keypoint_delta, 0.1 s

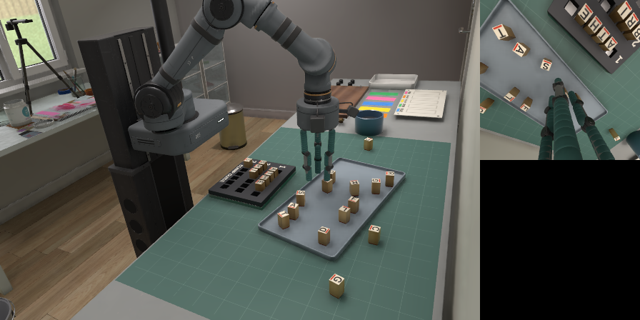R 153 474 836, -1 100 0, -75 -1 66, 37. Base. Camera 546, -5 44 90, 99 11 0

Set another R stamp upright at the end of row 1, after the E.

R551501494494498489512500507
